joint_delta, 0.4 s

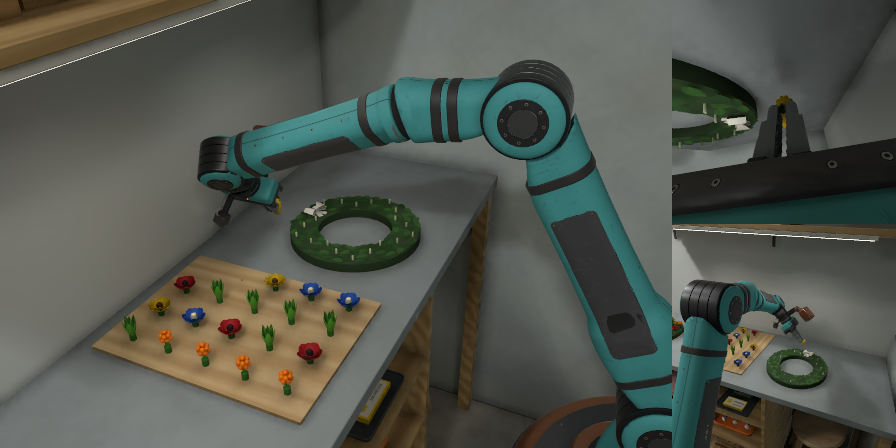R joints -15 23 87 -43 77 108, 872 70 53, 14 -65 -74, 98 20 1, 7. Camera 36 915 692, 53 -68 -51, -80 -60 -4

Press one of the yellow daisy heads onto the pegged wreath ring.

R494516514471505537501
